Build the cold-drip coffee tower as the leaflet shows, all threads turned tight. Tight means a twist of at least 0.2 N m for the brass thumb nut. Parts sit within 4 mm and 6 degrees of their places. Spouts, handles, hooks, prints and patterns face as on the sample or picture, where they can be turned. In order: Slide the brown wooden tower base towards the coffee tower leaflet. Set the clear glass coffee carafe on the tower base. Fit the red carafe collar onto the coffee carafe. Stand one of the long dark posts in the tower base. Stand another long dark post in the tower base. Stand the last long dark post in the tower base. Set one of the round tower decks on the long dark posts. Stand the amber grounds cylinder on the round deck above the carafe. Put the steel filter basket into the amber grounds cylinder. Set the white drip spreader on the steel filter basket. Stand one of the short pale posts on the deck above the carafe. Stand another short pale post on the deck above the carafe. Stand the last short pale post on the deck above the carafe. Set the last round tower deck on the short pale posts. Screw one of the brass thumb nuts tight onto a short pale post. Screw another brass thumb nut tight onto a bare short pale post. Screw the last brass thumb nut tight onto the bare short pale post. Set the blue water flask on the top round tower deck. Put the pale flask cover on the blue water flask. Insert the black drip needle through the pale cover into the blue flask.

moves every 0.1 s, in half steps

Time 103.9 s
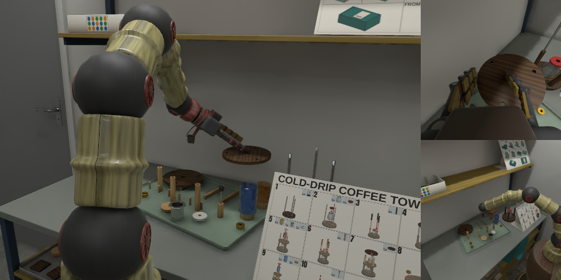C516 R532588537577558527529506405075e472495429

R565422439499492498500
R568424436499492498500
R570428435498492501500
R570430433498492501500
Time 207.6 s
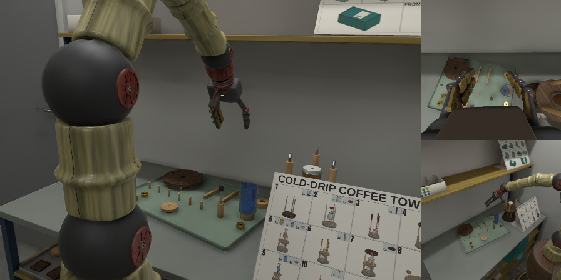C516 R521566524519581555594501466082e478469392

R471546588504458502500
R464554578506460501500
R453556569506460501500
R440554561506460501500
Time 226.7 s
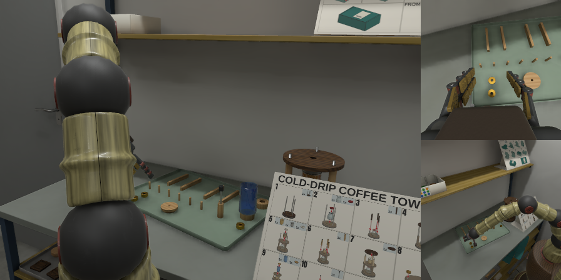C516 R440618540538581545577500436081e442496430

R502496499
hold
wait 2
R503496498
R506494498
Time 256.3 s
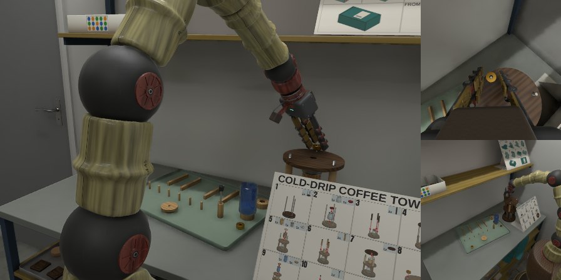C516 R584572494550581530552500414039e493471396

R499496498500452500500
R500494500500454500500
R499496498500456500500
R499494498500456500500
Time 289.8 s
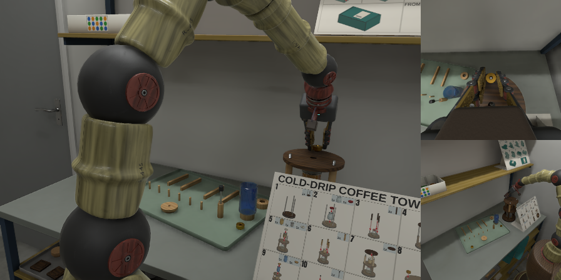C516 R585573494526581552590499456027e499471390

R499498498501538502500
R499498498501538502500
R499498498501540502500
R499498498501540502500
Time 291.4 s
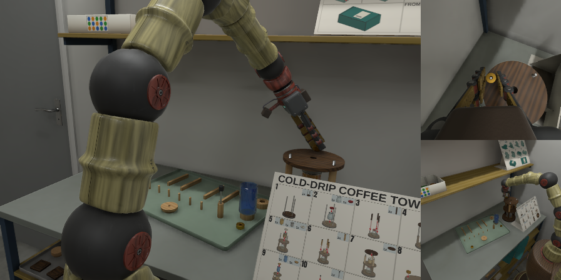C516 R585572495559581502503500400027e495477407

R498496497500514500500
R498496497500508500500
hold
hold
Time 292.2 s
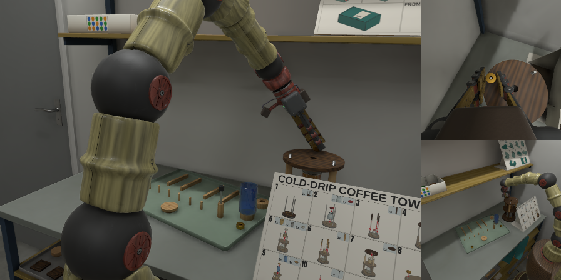C516 R585573495559581501501500400029e495477408

R498494497500468500500
R498494497500452500500
R498498497500438500500
R498498497500432500500
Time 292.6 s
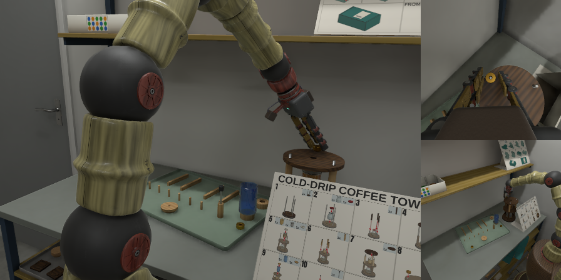C516 R585572494555581521536500407039e493473400

R499496498500438500500
R497496499500446500500
R497496499500452500500e514488485
R497496499500454500500
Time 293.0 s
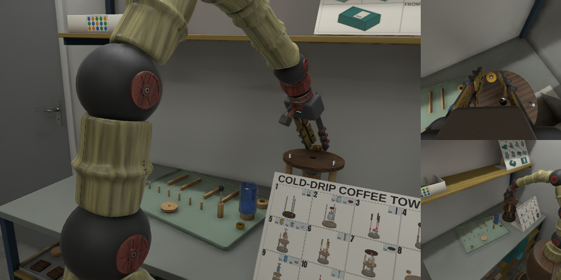C516 R585572494543581540568500427039e494470393

R499494498502456499500
R498498497500456500500
R499496498500452500500
R497494499500448500500
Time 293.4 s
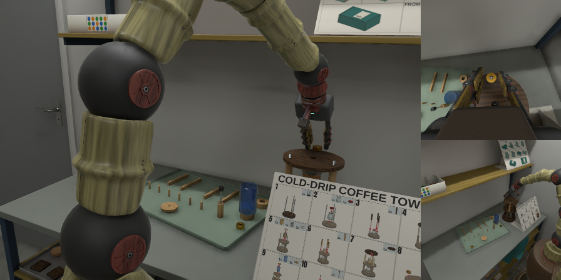C516 R585572494528581551588500453039e498469391

R499496498502444499500
R499494498502436499500
R499496498502430499500
R500496500502426499500
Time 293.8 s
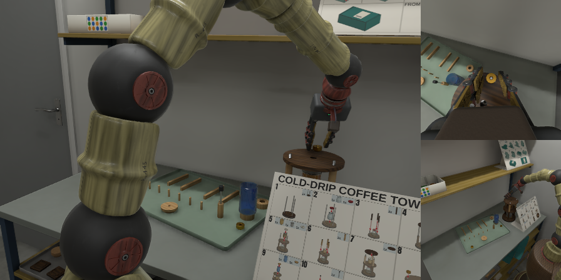C516 R585572494502581559600500497039e506473391

R499498498500426500500
R499496498500426500500
R499498498499428498500
R499498498501436497500
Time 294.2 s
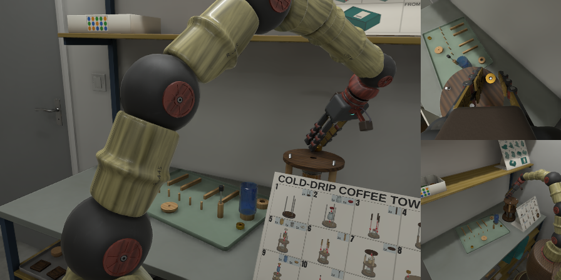C516 R586572494472581552588500547039e521483398

R498498497502446499500
R497496495500462500500
R498498497500478500500
R496496498500490500500
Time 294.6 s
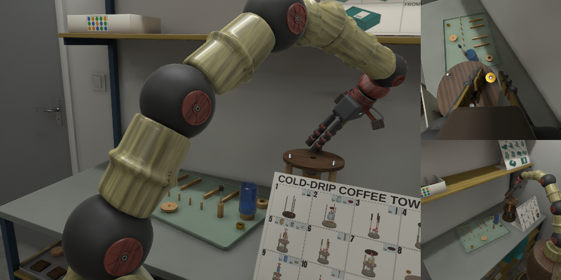C516 R586573494461581544574500567039e529490403

R496496498
hold
hold
R497498499500502500486
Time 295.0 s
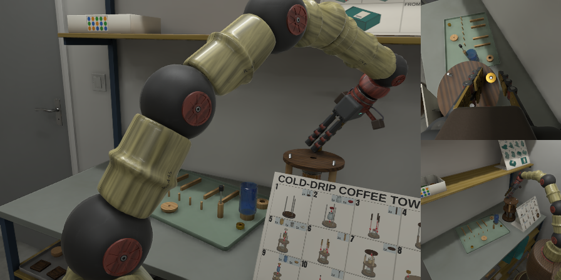C516 R586572494460581544574500567039e530490403

R497496499500506500500
R496496498500512500500
R498496497502520499500
R498496497502530499500
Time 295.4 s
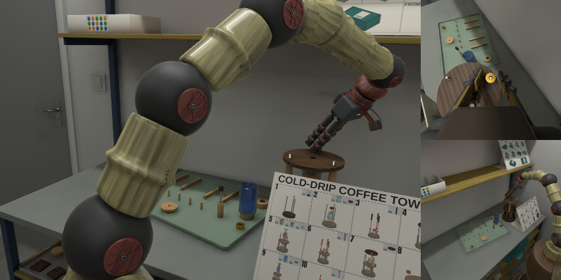C516 R586573494465581548581500559035e527488402

R498494497500536500500
R496496498500538500500
R497494499500538500496
R497496499500538500500
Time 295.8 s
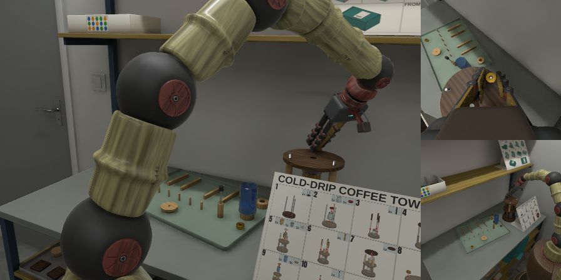C516 R586573494480581556594500534027e520482397

R497496499500538500500
R497496499500538500500
R497496499501538502500
R498496501501538502500
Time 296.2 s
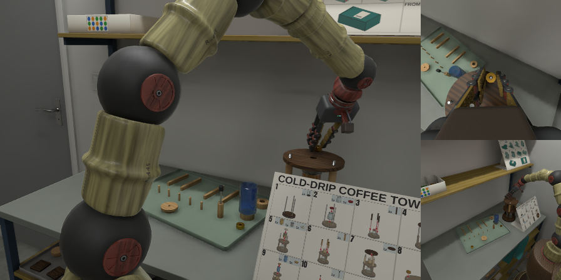C516 R586573494496581559600500507027e512477393

R498496501501538502500
R498496501500538500500
R498496501500538500500
R500496500500538500500
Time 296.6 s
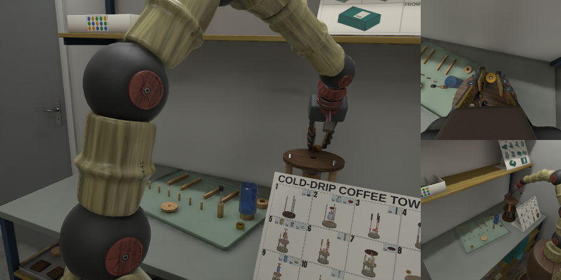C516 R585573494512581557598500479027e505473391

R499498498501538502500
R499498498501538502500
R499498498501538502500
R499498498500538500500
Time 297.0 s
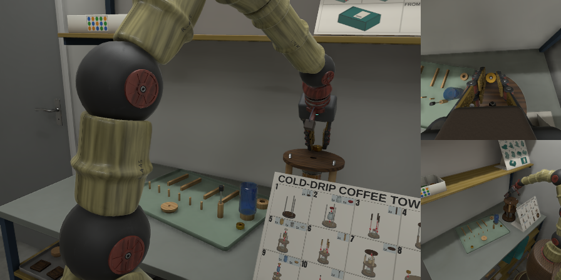C516 R585573494528581552588500453027e499470390

R499498498500538500500
R499498498501538502500
R499498498501538502500
R501498497501538502500
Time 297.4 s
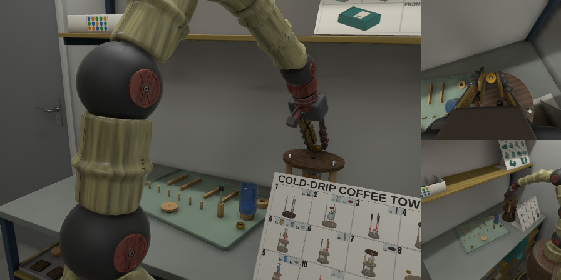C516 R585572494541581542572499431027e495469392

R501498497501538502500
R501498497501540502500
R499498498501540502500
R499498498501538502500
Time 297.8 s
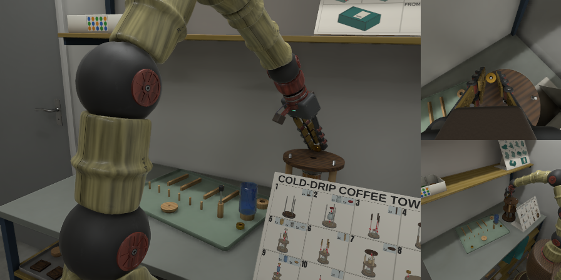C516 R585572494551581529550499413027e494470396

R501498497503538501500
R501496497503540501500
R501496497502540499500
R499496498500538500500
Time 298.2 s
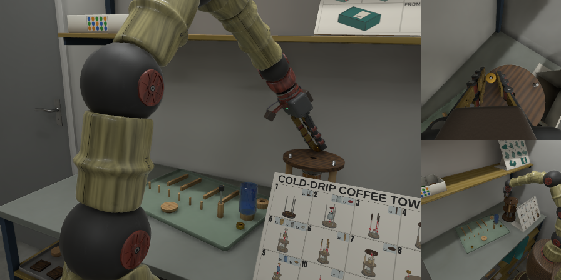C516 R585573495557581514524500403027e494473401

R498496497501538502500
R498496497501534502500
R498496497502528499500
R498496497502520499500
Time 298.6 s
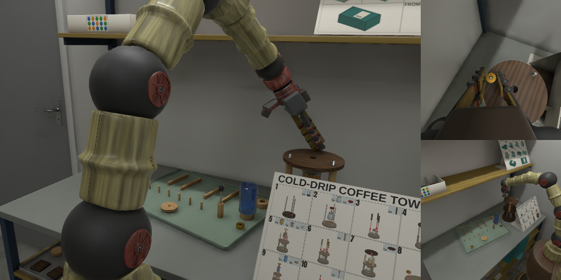C516 R585573495559581501502500400027e495476407

R498496497502514499500
hold
R498496497500502500500
hold
hold
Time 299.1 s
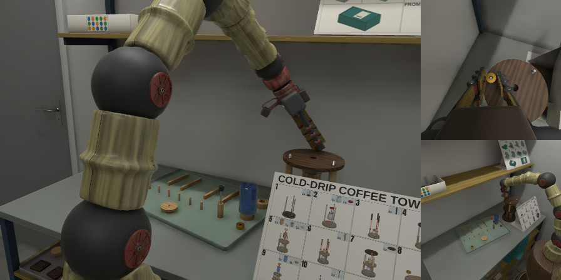C516 R585573495559581498497500400027e495477409

R498496497500500500512
R498496497500496500500
R498494497500490500500
R498494497500482500500
R498494497500468500500
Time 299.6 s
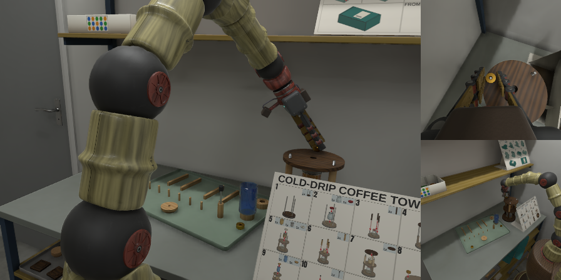C516 R585572494559581502503500400034e495476407

R498496497500454500500
R498496497500438500500
R498496497500432500500
R499496498500438500500
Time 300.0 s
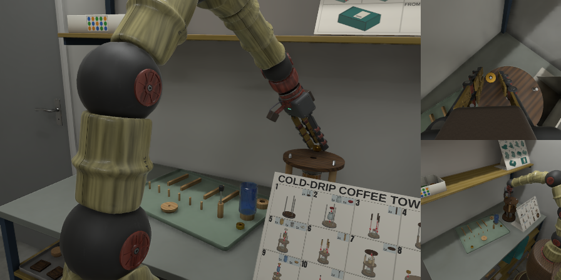C516 R585572494553581525542500409039e493471397

R499496498500446500500
R498498501500452500500
R497496499502454499500
R499496498502456499500
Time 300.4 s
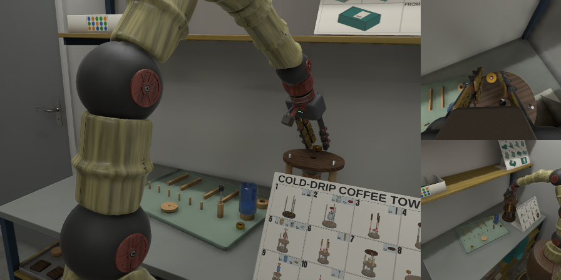C516 R585572494541581542571500430039e495469392

R499494496500456500500
R498496497500454500500
R497496499500448500500
R497496499500442500500
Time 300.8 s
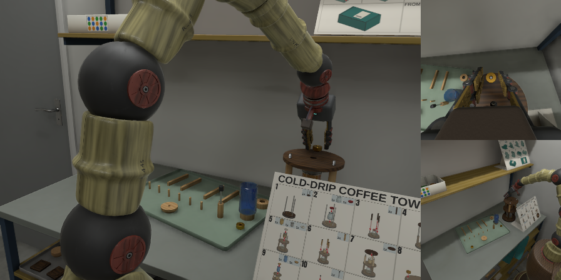C516 R585572494525581553590500457039e499470390

R498494501502434499500
R499496498502428499500
R499496498502426499500
R499496498502424499500
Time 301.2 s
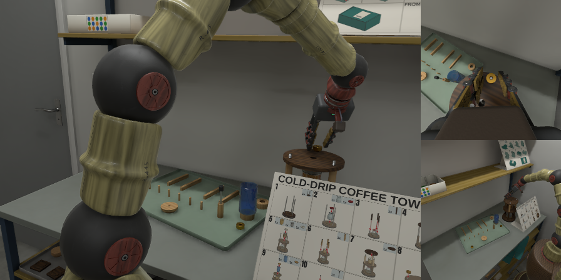C516 R586572494497581559600500504039e510475393

R499498498501424497500
R501500497499424498500
R499498498500432500500
R498498497500442500500
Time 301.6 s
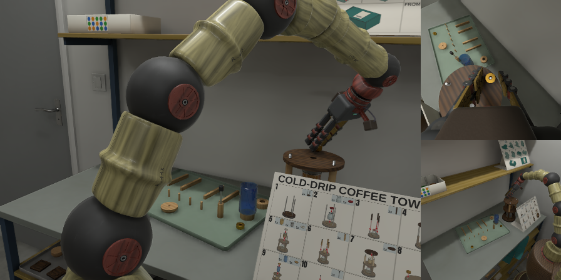C516 R586572494468581550584500554039e525486400

R498498497500458500500
R496498498500474500500
R496498498500488500500
hold
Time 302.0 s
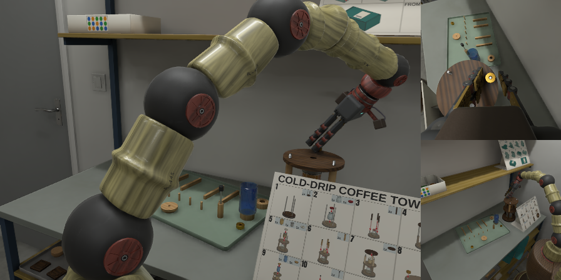C516 R586573494458581541570500571039e531492405

hold
hold
R498496497500502500485
hold
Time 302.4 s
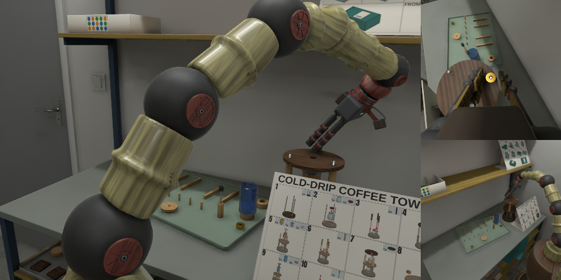C516 R586573494458581542571500571039e531492405

R496496498502508499500
R496498498500514500500
R496496498500522500500
R496494498500530500500
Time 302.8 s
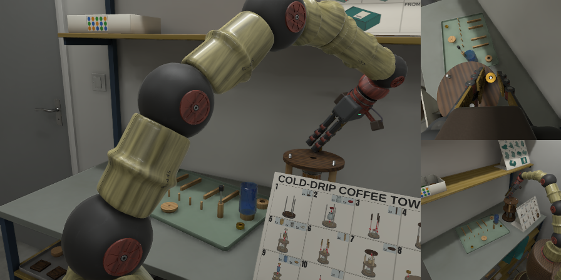C516 R586573494463581546579501562028e529489402

R496496498500536500500
R497494499500538500500
R497494499500538500500
R499494498500538500495
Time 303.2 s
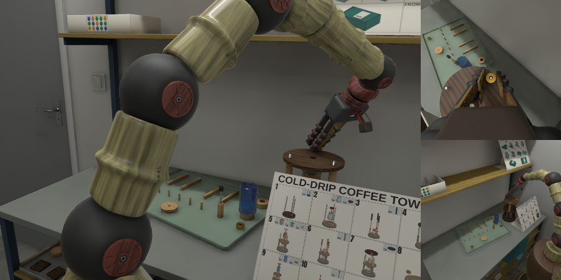C516 R586573494477581555593500538027e521483398

R499496498500538500500
R499496498500538500500
R499496498500538500500
R499496498500538500500
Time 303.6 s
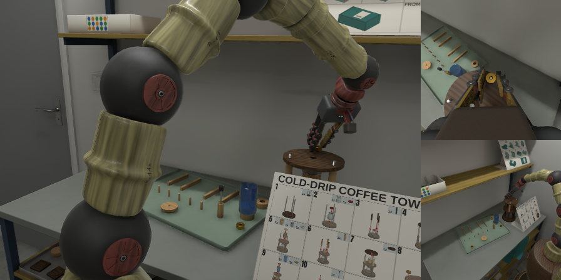C516 R586573494493581559599500511027e513477394

R499496498500538500500
R499496498500538500500
R499496498500538500500
R499496498501538502500
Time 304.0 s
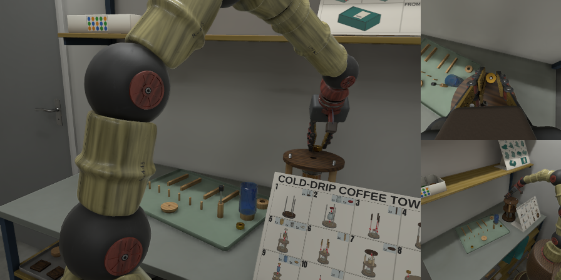C516 R585573494510581558599500483027e506473391

R499496498501538502500
R499496498500538500500
R499496498500538500500
R499498498501538502500
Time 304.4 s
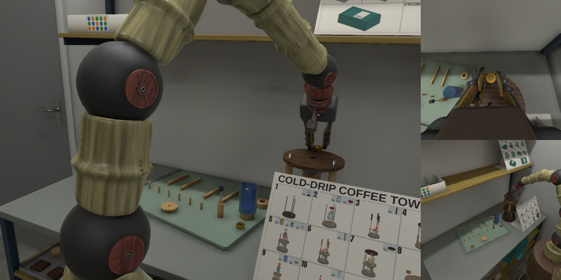C516 R585573494526581553590500456027e500471390

R499498498501538502500
R501498497501538502500
R501498497501538502500
R501498497501538502500
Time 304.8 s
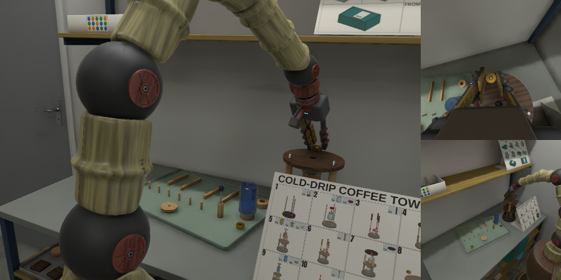C516 R585573494539581544575500434027e496469392

R501498497501540502500
R499498496501540502500
R499498496501540502500
R499496496500540500500
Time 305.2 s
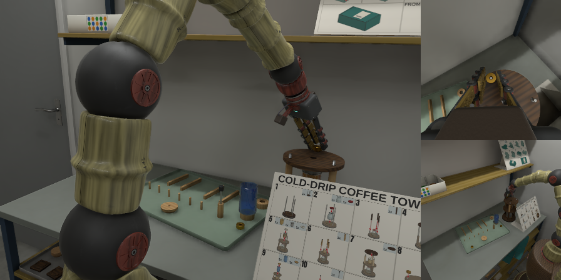C516 R585573494550581531553500415027e494470395

R499496496500540500500
R499496496501538502500
R498496497501538502500
R498496497501540502500
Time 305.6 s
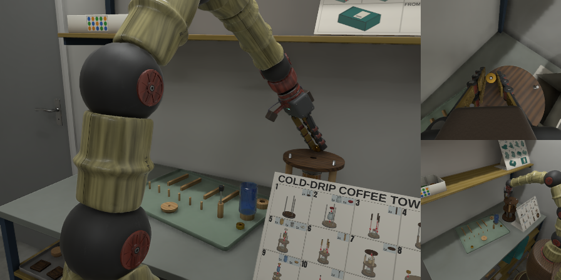C516 R585573495556581516528500404027e494472400

R498496497500540500500
R498496497500538500500
R498496497502534499500
R498496497503530501500
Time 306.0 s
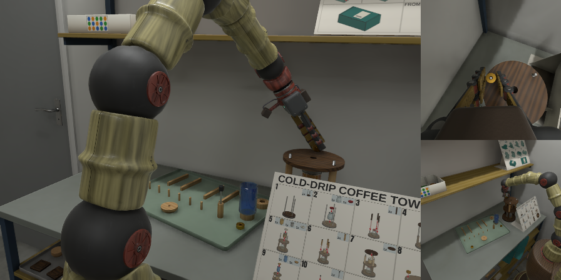C516 R585573495559581501502500400027e495476407

R498496497503522501500
R498496497500514500500
R498496497500506500500
R498496497500502500500
